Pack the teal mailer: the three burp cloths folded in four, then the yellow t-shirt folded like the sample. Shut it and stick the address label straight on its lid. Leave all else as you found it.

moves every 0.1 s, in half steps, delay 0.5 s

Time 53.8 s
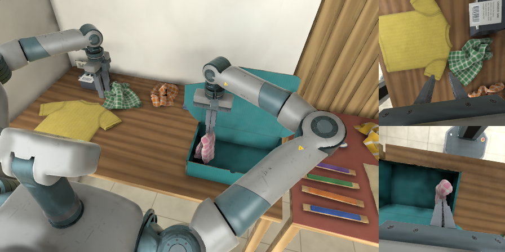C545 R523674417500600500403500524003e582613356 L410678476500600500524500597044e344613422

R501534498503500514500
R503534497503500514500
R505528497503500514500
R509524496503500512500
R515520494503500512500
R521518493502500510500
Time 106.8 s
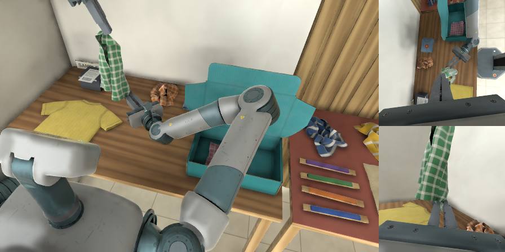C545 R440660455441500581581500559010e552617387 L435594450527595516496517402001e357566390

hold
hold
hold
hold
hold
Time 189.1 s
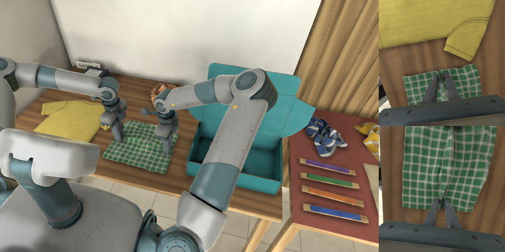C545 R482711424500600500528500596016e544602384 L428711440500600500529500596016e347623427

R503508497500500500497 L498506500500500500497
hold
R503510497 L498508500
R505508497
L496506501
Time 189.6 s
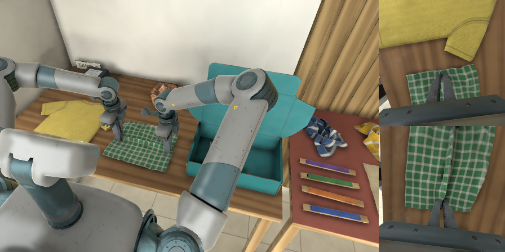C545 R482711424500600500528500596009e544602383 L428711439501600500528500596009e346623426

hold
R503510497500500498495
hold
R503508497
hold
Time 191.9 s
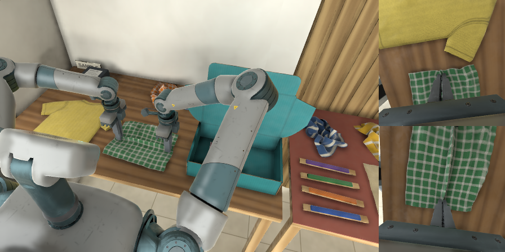C545 R483711424500600501528499596002e544602383 L428711440501600500528500596003e346624426

hold
hold
hold
R503510497
hold
R503508497
hold
L498508499
hold
L498506499
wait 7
R503510497
hold
R503508497 L498508499
hold
hold
L498506499
hold
hold
hold
hold
hold
R503492497502500500500 L500490498502500501500
R503474497504500499500 L500472498506500501500
R502460500508500498500 L500458500508500498500
R500450500508500498500 L501450498510500498495
R500452500510498498500 L501452498508498498500
R502454501508498498500 L502454500508498500500
R503456503508498498500 L502456500508498500500
R503456503508500498500 L502456500510500500500
R503454503510498498500e495468479 L502454500512500497500e495470487
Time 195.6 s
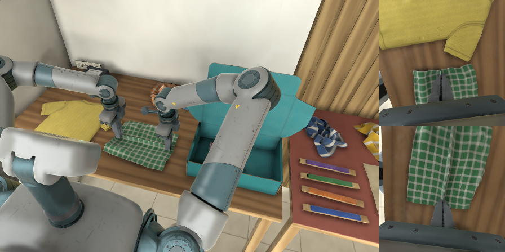C545 R483706424501600504528496596002e545598381 L428706440501600504528496596002e345621425

R503452505514498497500e494466477 L502452501512498497500
R504450507516498496500 L503450505514498497500
R504450509516498496500 L504448507514496497500
R506450515515498494500 L505450511515496494500
R506452517513496495500 L505452513515496494500
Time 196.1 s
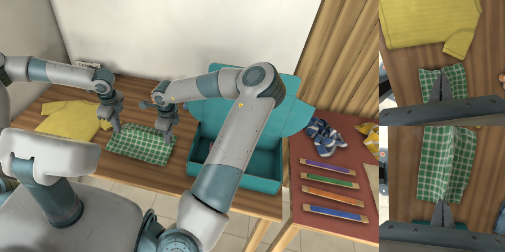C545 R483697425502600510527490596002e546592376 L428697440502599510527490596002e344615423

R507456519513496495500 L504456516516498496500
R507462521516496496500 L504462517514498497500
R508468523516498496500 L507468521514498497500
R509474527516500496500 L509474527516498496500
R510480533516500496500e491490496 L510478533516500496500
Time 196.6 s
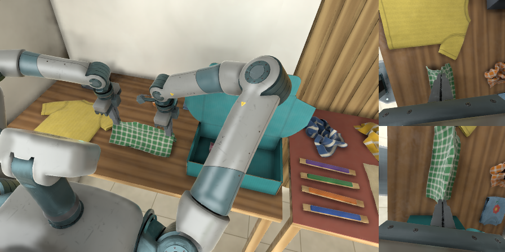C545 R484687427505598520525479595002e545585371 L429687442505598520525479595002e342609419

R511484536514500497500e491494498 L510484533516500496500
R509488527510500498500 L508488525
R506492515506500499500
hold
hold
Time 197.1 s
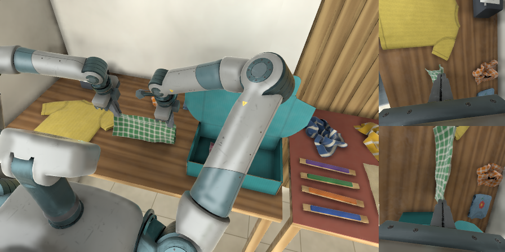C545 R486680433508595530523469592002e544582368 L430680447507595530523469592002e341607418

hold
hold
hold
hold
R501500496 L499500496
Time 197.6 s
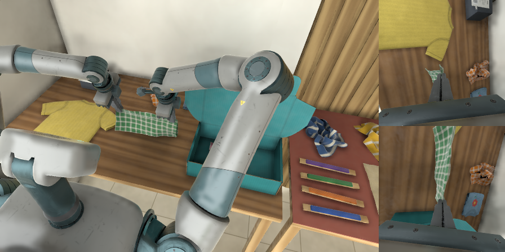C545 R487679437509593534522465591002e543581367 L431679451508594534522465591002e342607418

hold
hold
hold
hold
hold
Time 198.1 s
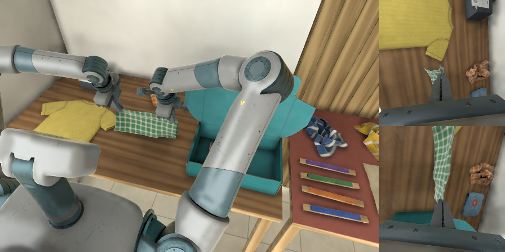C545 R487679437509594534522465591002e543581367 L431679451508594534523465591002e342607418

hold
hold
hold
hold
hold
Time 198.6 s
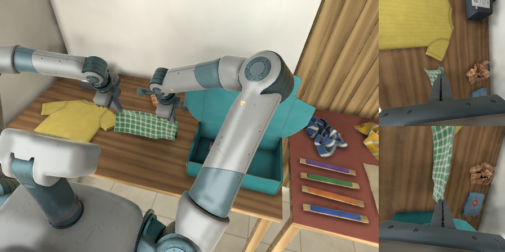C545 R487679437509594534522465591002e544581367 L431679450508594534523465591002e341607418

hold
hold
hold
hold
hold
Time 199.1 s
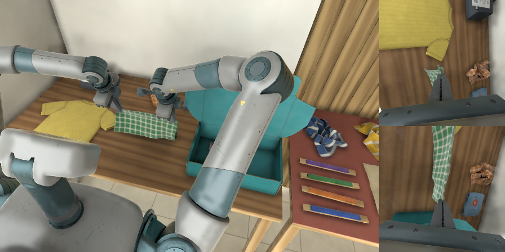C545 R487679437509594534522465591002e544581367 L431679450508594534523465591002e341607418

hold
hold
R494498485494500501500 L496496484496500501500
R488496470490500502500 L491496471490500502500e497492497
R484496459484500504500 L486496460484500504500
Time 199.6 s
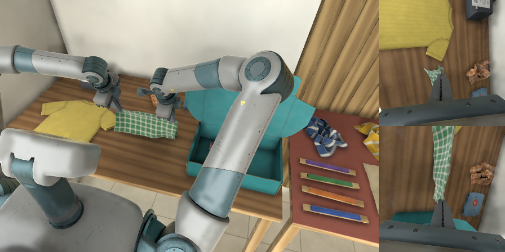C545 R487679437509594534522465591002e544581367 L431679450508594534523465591002e341607418

R483494455484500504500 L483496457483500504500
R483496457483500504500 L483496455483500504500
R483498457483500504500 L483496457483500504500
R483498457483500504500 L483496457483500504500
R483498457483500504500 L483498457483500504500
R483498457483500504500 L483498457483500504500
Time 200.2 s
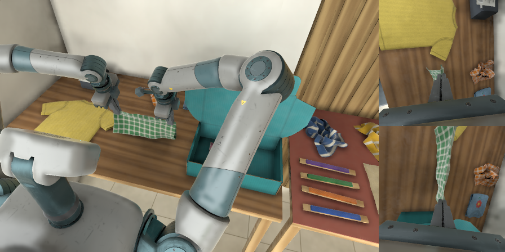C545 R485679431507596528523471593002e544581367 L429679445507596528523472593002e340605417

R483498457483500506500 L485498456483500504500
R483498457483500504500e501506504 L485498456484500504500e497498497
R485498456484500504500 L483498457485500506500
R483498457484500504500 L483498457487500505500
R483500457486500503500 L483500457484500504500
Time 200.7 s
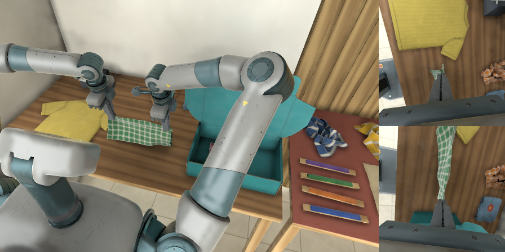C545 R481679423504599516524484596002e545582368 L425679436504599515524484596002e338606416

R483502457484500504500 L485502456484500504500
R485502456484500504500 L485502456484500504500
R485502456484500504500 L483502457486500503500
R485500456486500503500 L483500457486500503500
R485500456486500503500e499504506 L485502456486500503500
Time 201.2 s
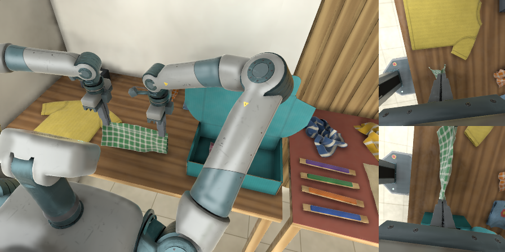C545 R477679414501600504524495597002e545582368 L422679428501600505524495597002e337605415

R486502460486500503500 L486502460486500503500
R491502471 L491500471
L494498485494500501500
hold
hold
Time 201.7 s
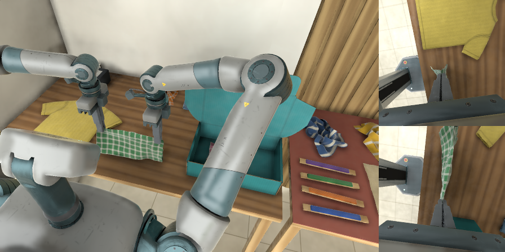C545 R474679405499600494524506597002e545584370 L418679419499600495524506597002e335607415

hold
hold
hold
hold
hold
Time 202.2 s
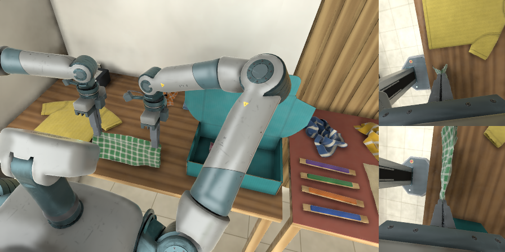C545 R473680402498599490524510597002e545584370 L417680416498599490524510597002e334607415

hold
hold
hold
hold
hold
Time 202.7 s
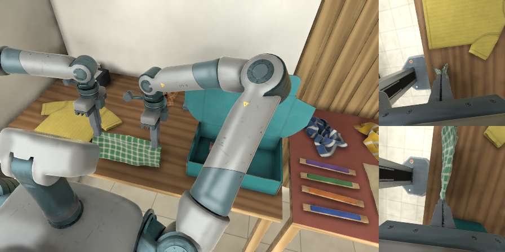C545 R473680402498599490524510597002e545584370 L417680416498599490524510597002e334607415

hold
hold
hold
hold
hold
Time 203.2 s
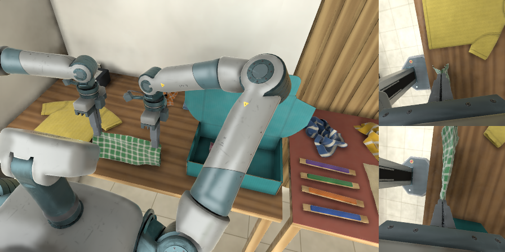C545 R473680402498599490524510597002e545584370 L417680416498599490524510597002e334607415

hold
hold
hold
hold
hold
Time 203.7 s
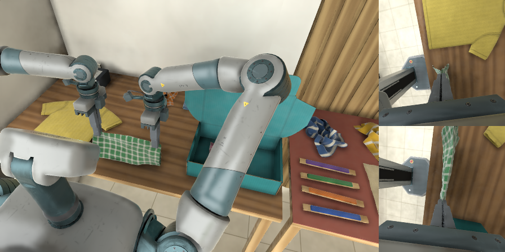C545 R473680402498599490524510597002e545584370 L417680416498599490524510597002e334607415

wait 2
R493500487 L493502487e497496495
R486504477 L487504479
R483508473 L486508475
R487512481 L487512481
R494520493499500502500 L494520493499500502500
R499526504495500503500 L500526502495500503500
R505524513 L505524513
R508518523494500501500 L508516523496500501500
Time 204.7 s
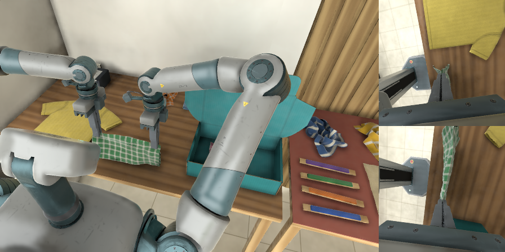C545 R472680400498599490524510597002e544583370 L416680414498599490524510597002e332607414

R510510531 L510508533496500501500
R510506539e497520519 L511506538
R512504542498500500500e496518517 L512504542496500501500
R512504542496500501500 L510506541
R511508536 L509508537498498500500
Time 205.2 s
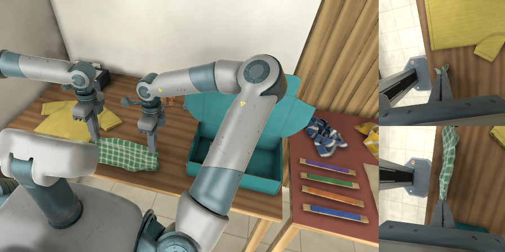C545 R471685400496599488524513596002e544587373 L415685414496599488524513596002e333610416

R508510531 L508510531498500500500
R509514527498500500500 L509514527498500500500
R508518525 L508518525498500500500
R508522523498500500500 L508522523
R506524523498500500500 L508524523498500500500e517512512
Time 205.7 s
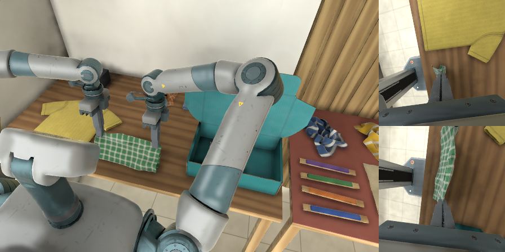C545 R473686409496599485524516596002e543591377 L417686422496599485524516596002e337612418

R505526521498500500500 L507526521498500500500
R505528521498500500500 L507526521498500500500
R507528521498500500500 L505526521498500500500
R507528521496500501500 L505528521498500500500
R508526523 L506528523496500501500
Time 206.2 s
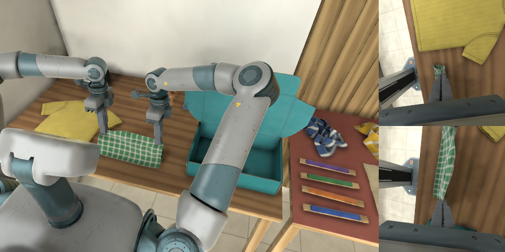C545 R474690415496598483524517596002e543596381 L418690429496598483524517596002e339615421

R506526523 L508526523
R508526525498500500500 L508524525
R508524525 L508524525
R508526525e492528518 L507524527500500500500
R507524527e490524517 L507524527
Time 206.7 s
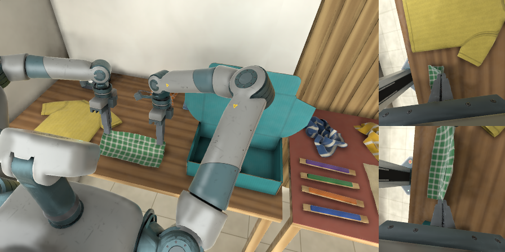C545 R475696420495598481524520595002e542602385 L420696434495598481524519595002e342619423

R507526527500500502500e490524517 L507524527498500500500
R509524529 L509524527
R509522527498500500500 L509520527
R508520525 L508520525
R506518523 L508516523
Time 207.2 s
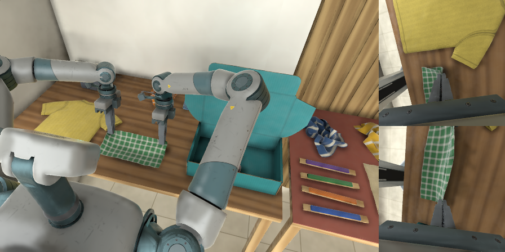C545 R477702425495598479524521595002e541607388 L421702439495598480524521595002e345623426

R505514521 L505514521e523506509
R507512521 L505512521e523506509
R506510517 L505510519
R505506511 L505506511
L503502505500500500500
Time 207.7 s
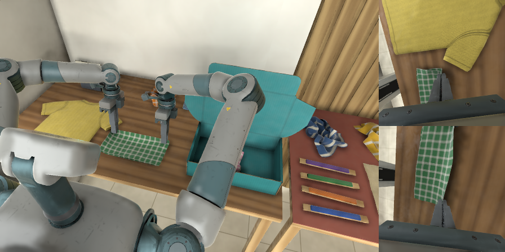C545 R478707432495597478524523595002e539611391 L423707445495598479524522595002e349626428

hold
hold
hold
hold
R502498500500500500510 L501498498500500500510
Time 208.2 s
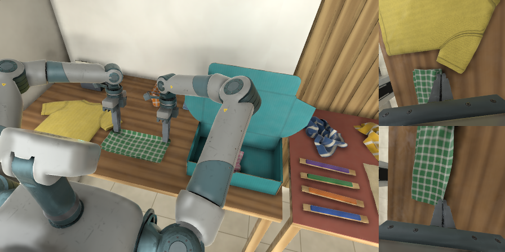C545 R479710436495597478524523595002e538614392 L423710450495598479524522595002e351627429

R502496501500500500522 L502498500500500500522
R503496503 L502496501
R503494505500500502512 L501494506500500500512
R503492505 L502492508
R504490509500500500504 L502490510500500502504
R504486516 L505486513
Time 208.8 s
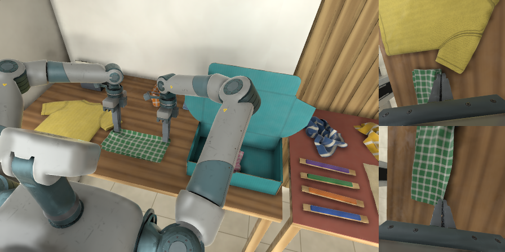C545 R479710436495597478524522595024e538614392 L424710450495598479524522595019e351627429

R503480522500500500504 L506480517500500500504
R504472526 L508472523
R504466524500498500500 L506466525
R498460515504490501500 L500458527504500499500
R488456503511480502500 L493454522506500501500
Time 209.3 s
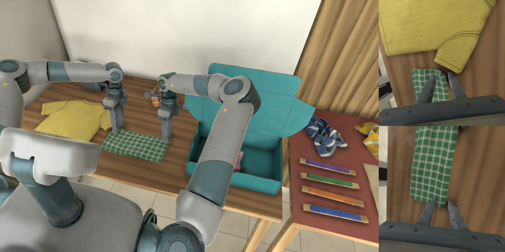C545 R480708438494597478523523595040e538614393 L424709452494597478523522595040e353627429

R478450493515474501500 L482450521508500500500
R468448487515472502503 L474446519510500500503e483472488
R464454488515472502500 L470450520510500498500e476474485
R464466488513470503500 L469456518510500498500
R466480488511466502500 L473464517
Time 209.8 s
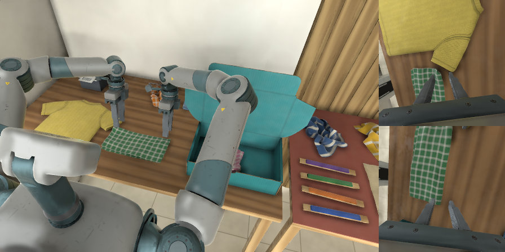C545 R480702443495598479521522595044e536612393 L425703457495598479524522595044e354624429

R469488489506462501500e481494505 L477470514506500499500
R470494489504460501500e479500507 L481474513
R471496491504460501500 L482476513
R472500488505460503500 L482476513502500500500
R472500488503460503500 L482476513
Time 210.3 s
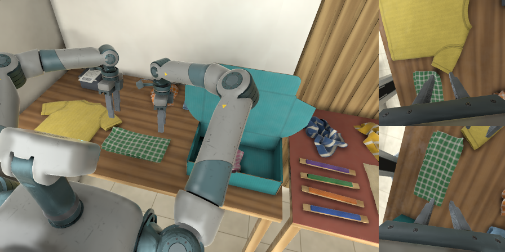C545 R473694441497599488500512599047e535606390 L419693461496599485524515596047e349619426

R474500488502460501500 L482478513504500501500
R473498490502460501500 L484480512
R475498490504460501500 L484480510504500499500
R475498490504460501500 L484480510
R475500490504460501500 L486482510504500499500
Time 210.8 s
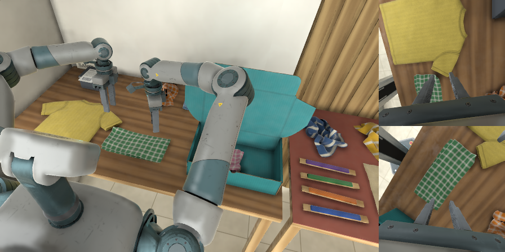C545 R467693439499600492471508595047e532606391 L415688465497599487524513596047e346618425

R475500490502460501500e485506508 L486482510
R475500490503460503500 L488484509
R475500492503460503503 L488484509502500500503
R477500489504460501500 L490486509
R477500489504460501500 L490488509504500499500
